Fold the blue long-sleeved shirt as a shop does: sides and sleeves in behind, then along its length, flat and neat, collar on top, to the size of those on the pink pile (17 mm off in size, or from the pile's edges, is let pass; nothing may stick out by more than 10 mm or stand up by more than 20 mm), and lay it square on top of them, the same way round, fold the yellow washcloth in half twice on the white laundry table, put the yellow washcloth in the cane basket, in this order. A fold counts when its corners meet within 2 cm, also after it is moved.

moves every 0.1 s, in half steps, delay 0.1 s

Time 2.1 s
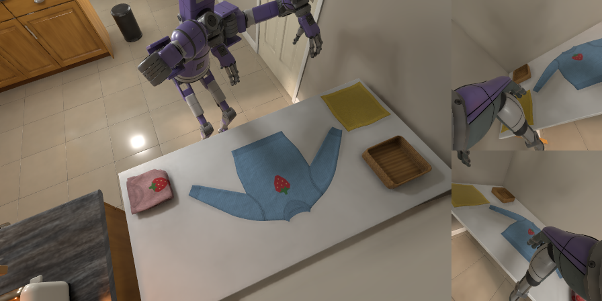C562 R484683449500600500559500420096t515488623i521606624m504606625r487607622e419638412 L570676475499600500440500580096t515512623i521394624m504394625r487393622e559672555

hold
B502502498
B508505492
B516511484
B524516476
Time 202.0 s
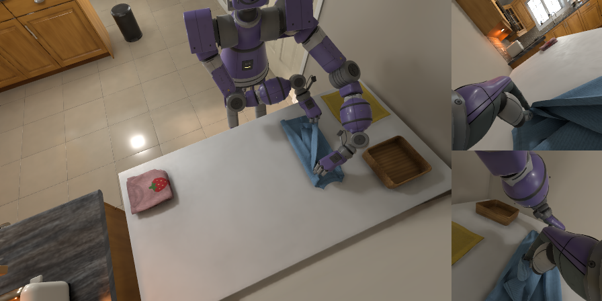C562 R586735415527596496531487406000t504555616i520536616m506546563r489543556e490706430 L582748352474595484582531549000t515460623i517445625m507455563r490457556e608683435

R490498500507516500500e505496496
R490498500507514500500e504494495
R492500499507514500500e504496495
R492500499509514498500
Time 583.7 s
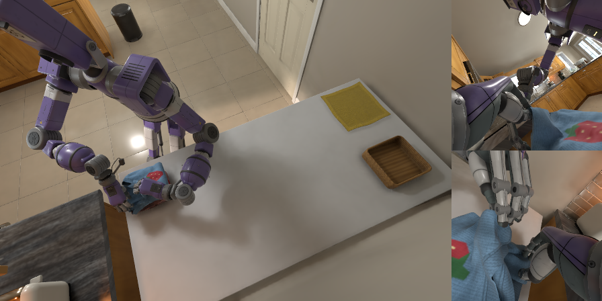C562 R366737318505600497538496407025t515526624i521566625m504567625r488567621e285685373 L385718329422561513560579489000t513459625i520446626m504454625r487453622e455711386

R489504496
R493506498
R497508500
R499510498
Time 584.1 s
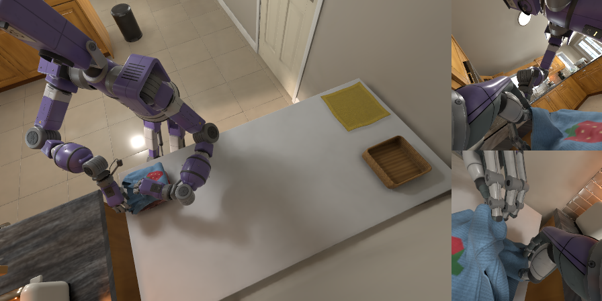C562 R364738317505600497538496407025t515526624i521566625m504567625r488567621e284685374 L385718329422561513560579489000t513459625i520446626m504454625r487453622e455711386

hold
R500504500
hold
hold
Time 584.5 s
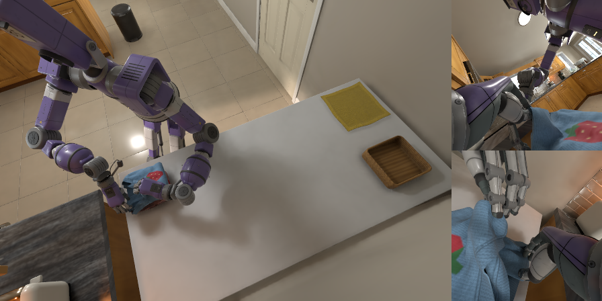C562 R364739317505600497538496407025t515526624i521566625m504567625r488567621e284686374 L385718329422561513560579489000t513459625i520446626m504454625r487453622e455711386

hold
R500502500
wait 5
R500502500
hold
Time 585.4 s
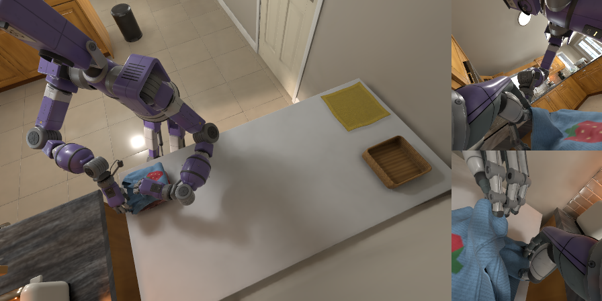C562 R364740317505600497538496407025t515526624i521566625m504567625r488567621e284686374 L385718329422561513560579489000t513459625i520446626m504454625r487453622e455711386

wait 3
R500502500
R500504500
Re500494497
hold
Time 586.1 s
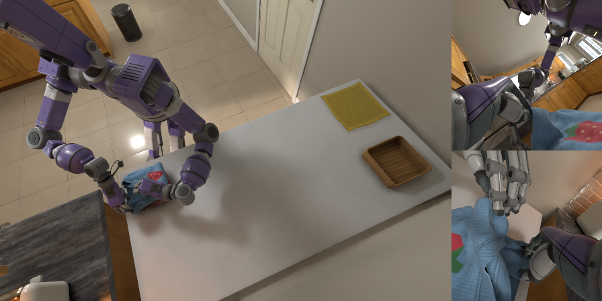C562 R364740317505600497538496407025t515527624i521566625m504567625r488567621e284685374 L385718329422561513560579489000t513459625i520446626m504454625r487453622e455711386

hold
hold
Rt501500500
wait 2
R503500500
R504498502502500499500
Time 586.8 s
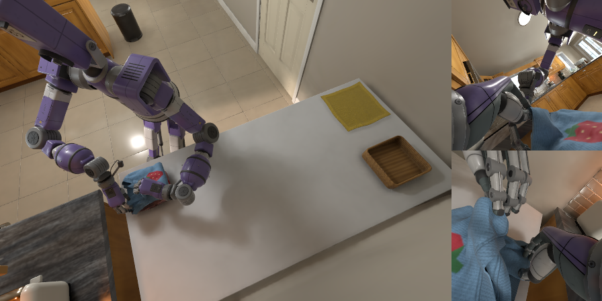C562 R364740317505600498538496407025t515527624i521566625m504567625r488567621e284685374 L385718329422561513560579489000t513459625i520446626m504454625r487453622e455711386

R507498502
R507500502
R507500502
R507500502
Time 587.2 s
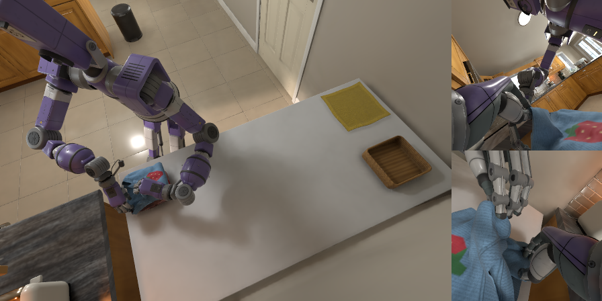C562 R366740318505600498538496407025t515527624i521566625m504567625r488567621e285685374 L385718329422561513560579489000t513459625i520446626m504454625r487453622e455711386

R507500502
R508500504
R508500504
R508500504
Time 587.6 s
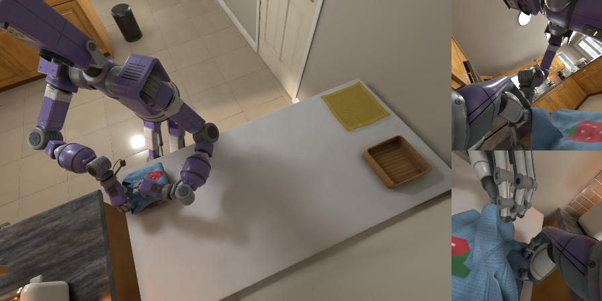C562 R367740319505600498538496407025t515527624i521566625m504567625r488567621e286686373 L385718329422561513560579489000t513459625i520446626m504454625r487453622e455711386

R508500504
R507500502
R507502502
R506502501
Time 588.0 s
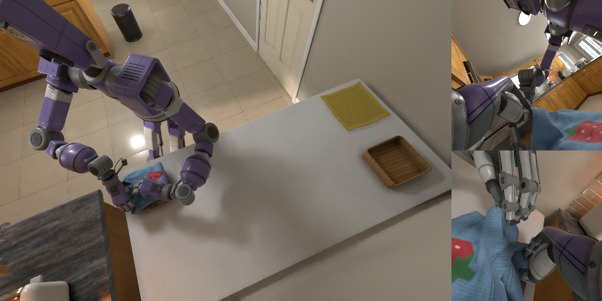C562 R369740319505600498538496407025t515527624i521566625m504567625r488567621e287686373 L385718329422561513560579489000t513459625i520446626m504454625r487453622e455711386

R503500500t499500500
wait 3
Rt501500500
hold
hold
R500494500i500501500
R498486501t500499501m500501500r500501500
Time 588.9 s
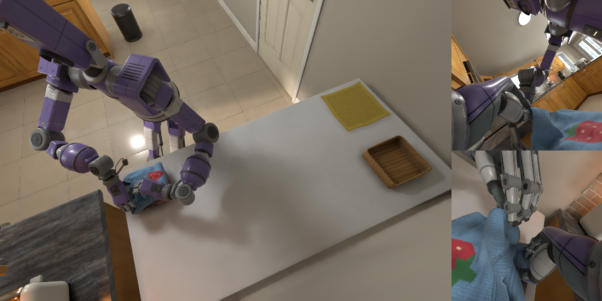C562 R369739319505600498538496407025t515527624i521567625m504567625r488567621e287686373 L385718329422561513560579489000t513459625i520446626m504454625r487453622e455711386

R497480500500500503500t500499500i500501500
R493480498t500498500i500502500m500502500r500502500
R492480496
R488480494t500498500i500502500m500502500r500502500
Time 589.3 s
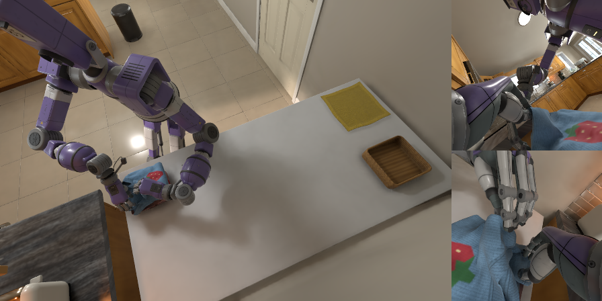C562 R368736319504600498538497407028t515525624i521568625m504568625r488569622e286684372 L385718329422561513560579489000t513459625i520446626m504454625r487453622e455711386

R485482494t500498500
R481484492t500498500i500502500m500502500r500502500
R480486490
R480488490t500498500i500502500m500502500r500502500
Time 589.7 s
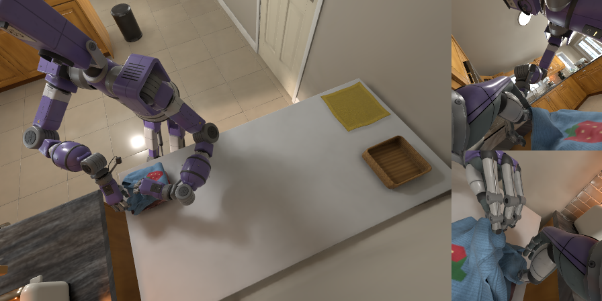C562 R364731317504600498538497407033t515523624i521571625m504571625r488571622e283682372 L385718329422561513560579489000t513459625i520446626m504454625r487453622e455711386

R480490490
R483494491
Re492490499
hold
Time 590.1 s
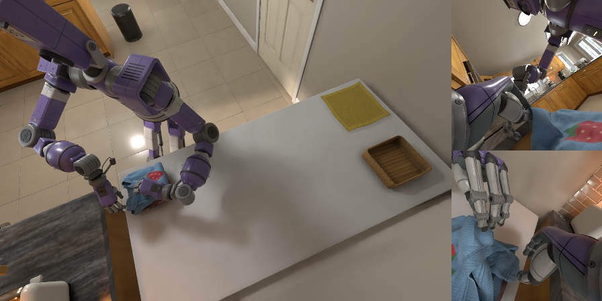C562 R360730315504600498538497407035t515522624i521572625m504572625r488572622e281679373 L385718329422561513560579489000t513459625i520446626m504454625r487453622e455711386

R500500500
hold
hold
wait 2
R505506504499502498500
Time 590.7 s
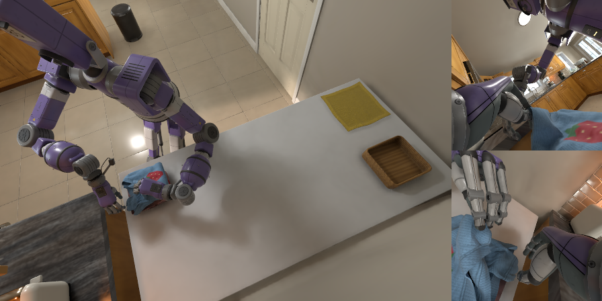C562 R360730315504600498538497407035t515522624i521572625m504572625r488572622e281679373 L385718329422561513560579489000t513459625i520446626m504454625r487453622e455711386

R510514507498506497500t500501500r500499500
R512520509496506498500i500499500m500499500
R510522507496506498500i500498500m500498500r500498500
R509524506497506500500t501505500r500499500
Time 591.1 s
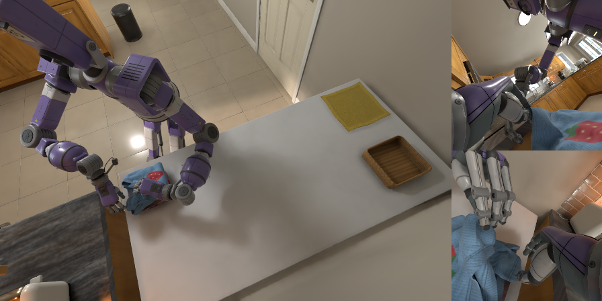C562 R362733317505600496534494406034t515523624i521571625m504572625r488572622e283683374 L385718329422561513560579489000t513459625i520446626m504454625r487453622e455711386

R508524504497506500500t500501500r500499500
R504522502
R501520502500500500500
R500512500
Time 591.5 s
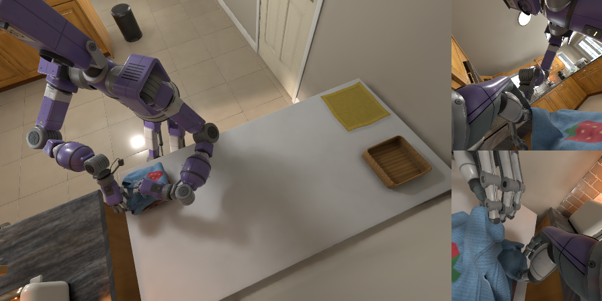C562 R364739317506600494531493405031t515524624i521570625m504570625r488570622e284687375 L385718329422561513560579489000t513459625i520446626m504454625r487453622e455711386

hold
hold
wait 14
R503504500
R506506501
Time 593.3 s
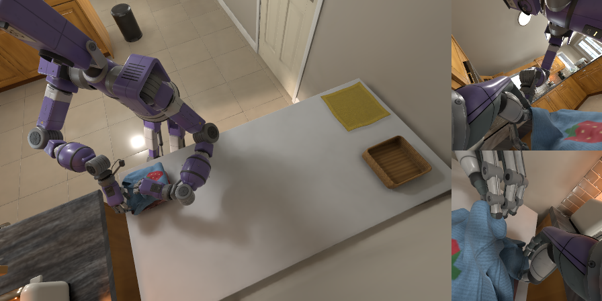C562 R364739317506600494531493405031t515524624i521570625m504570625r488570622e284687375 L385718329422561513560579489000t513459625i520446626m504454625r487453622e455711386

R504506502
R501504502
hold
Rt501502500i500498500m500498500r500498500
Rt501504499r500494500
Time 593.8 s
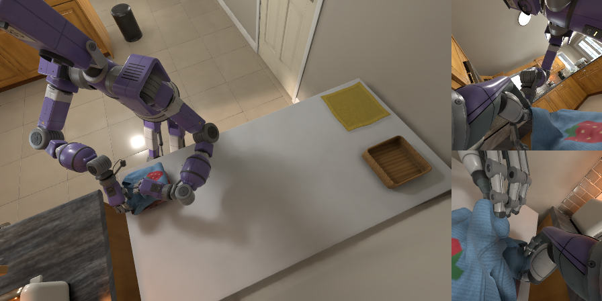C562 R364740318506600494531493405030t515524624i521569625m504569625r488569622e285688375 L385718329422561513560579489000t513459625i520446626m504454625r487453622e455711386

Rt501510498i500495499m500497499
Rt501515496i500492498m500496498r500495500
Rt501512497m500496499
Rr500498500
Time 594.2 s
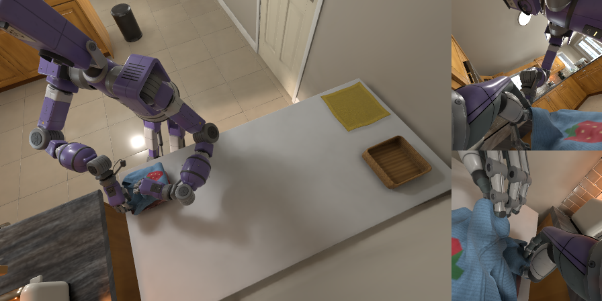C562 R364740318506600494531493405010t516538621i521561624m504565624r488564622e285688375 L385718329422561513560579489000t513459625i520446626m504454625r487453622e455711386

Rt500503500i500497500m500498500r500498500
Rt500502500m500498500r500498500
Rt500503500i500497500m500497500r500498500
Rt500503500m500497500r500497500
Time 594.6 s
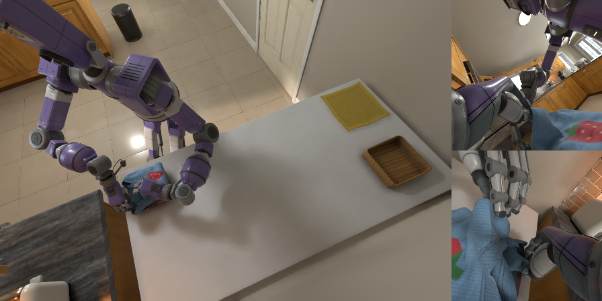C562 R364740318506600494531493405005t516541621i521559624m504562624r488561622e285688375 L385718329422561513560579489000t513459625i520446626m504454625r487453622e455711386

Rt500503500i500497500m500497500r500497500
Rt500503499i500497499m500497499r500497500
Rt500504499i500496499m500497500r500497500
hold
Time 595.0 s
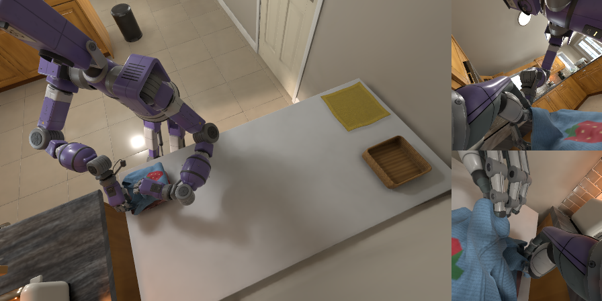C562 R364740318506600494531493405001t516542621i521558624m504559624r488557622e285688375 L385718329422561513560579489000t513459625i520446626m504454625r487453622e455711386

hold
Rt500505499i499495499m500498500r500498500
hold
hold
Rt500506498i500494498m500497499r500498500
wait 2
Ri500493498
hold
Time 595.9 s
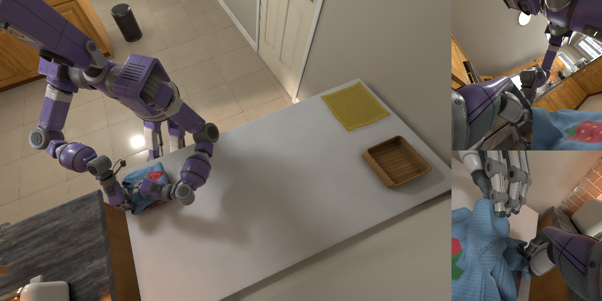C562 R364740318506600494531493405000t516542622i521557625m504557624r488553622e285688375 L385718329422561513560579489000t513459625i520446626m504454625r487453622e455711386

Rt500507498
hold
Rr500499500
Rm500497499
Rt500508497i499493498
R503492500500500497500
R504486502504500495500
R504484502504500492500i500492497r500499500
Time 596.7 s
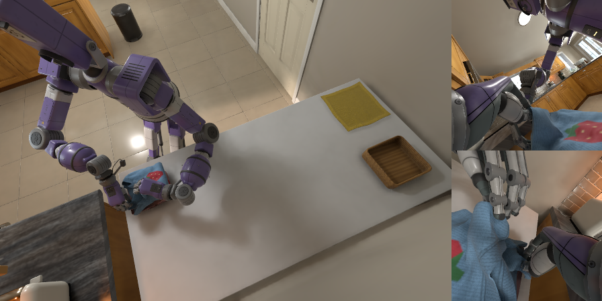C562 R365738318508600496531493405000t516542623i521557625m504556624r488553622e285688375 L385718329422561513560579489000t513459625i520446626m504454625r487453622e455711386

R504484502503500490500
R505488504503500490500
R508492504504500492500
R508494504503500490500e497496500
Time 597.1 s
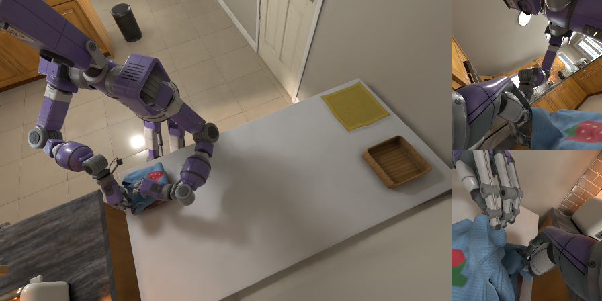C562 R366736319514599498531493405000t516542623i522557625m504556624r488552622e283687376 L385718329422561513560579489000t513459625i520446626m504454625r487453622e455711386

R511496504503500490500
R509498506503498490500
R512498506503498490500
R512500506503500490500
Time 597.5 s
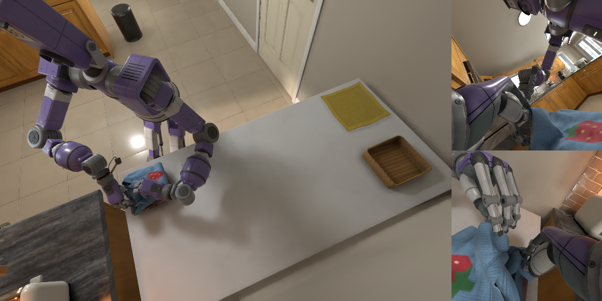C562 R369735320523597500531493405000t516542623i522557625m504556624r488552622e283688376 L385718329422561513560579489000t513459625i520446626m504454625r487453622e455711386

R515502506503500490500
R514506505504500492500
R514508505502498493500
hold
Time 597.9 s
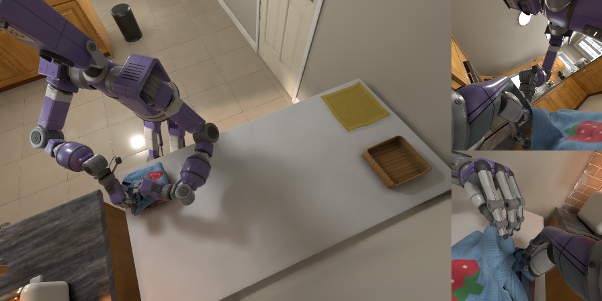C562 R373736321528596502531493405000t516542623i522557625m504556624r488552622e283690377 L385718329422561513560579489000t513459625i520446626m504454625r487453622e455711386

hold
hold
R500502500
R500504500500502503500
R500506500497502510500
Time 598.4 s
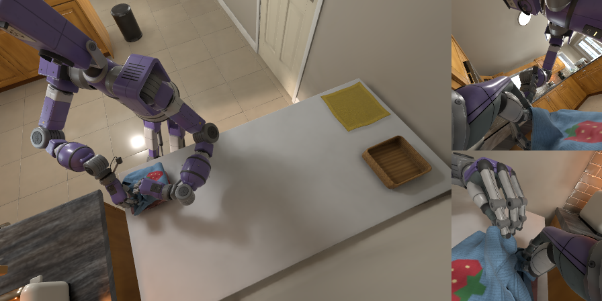C562 R372737321526596502530493405000t516542623i522557625m504556624r488552622e284690377 L385718329422561513560579489000t513459625i520446626m504454625r487453622e455711386

R500508500495500516500
R500508500493500518500
R500508500495502514500
hold
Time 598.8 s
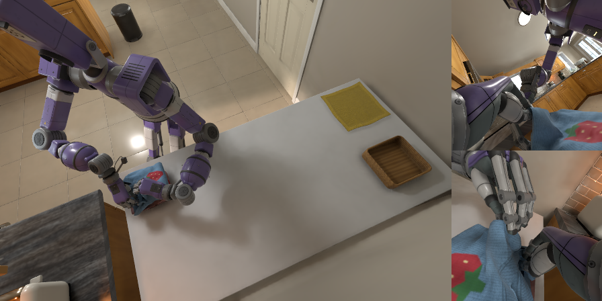C562 R372739321516599498531493405000t516542623i522557625m504556624r488552622e287690376 L385718329422561513560579489000t513459625i520446626m504454625r487453622e455711386

hold
hold
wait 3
R500504500
R502508499
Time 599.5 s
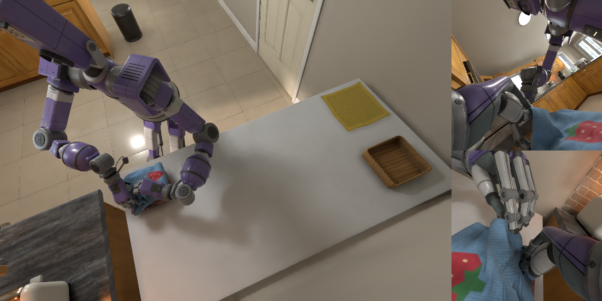C562 R372739321516599498530493405000t516542623i522557625m504556624r488552622e287690376 L385718329422561513560579489000t513459625i520446626m504454625r487453622e455711386

R503508500
R501506502
R500508500
R500510500
